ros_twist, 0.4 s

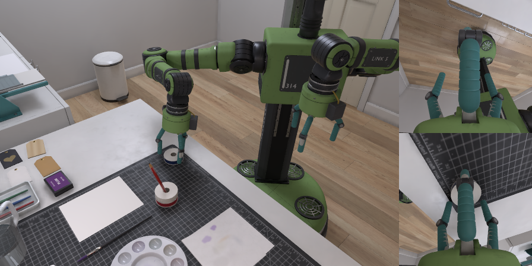R 365 -416 772, 16 -10 -98, 86 -48 19, 75. L 455 -49 925, 0 0 -100, 0 -100 0, 102. Camera 1087 -265 1407, -79 -8 -60, -9 100 -1

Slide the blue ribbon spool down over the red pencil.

right_twist: {linear: {x: 0.000, y: 0.000, z: 0.000}, angular: {x: 0.00, y: 0.00, z: 0.00}}
right_gripper: {position: 0.049}
left_twist: {linear: {x: 0.000, y: 0.000, z: 0.000}, angular: {x: 0.00, y: 0.00, z: 0.00}}
left_gripper: {position: 0.102}
